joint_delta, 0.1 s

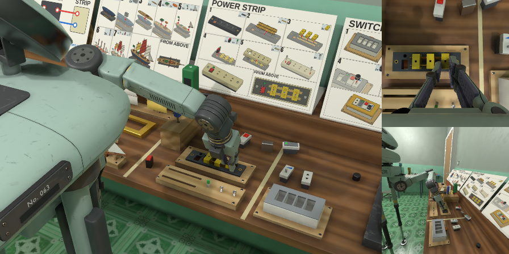R joints -35 108 86 132 101 83 -97, 636 -195 53, 45 -2 -89, -5 -100 0, 17. Torso joints 588. Base. Camera -268 -514 795, 75 36 -55, 43 -90 -1

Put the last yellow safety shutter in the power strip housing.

R502496509502509497496483 B500500500
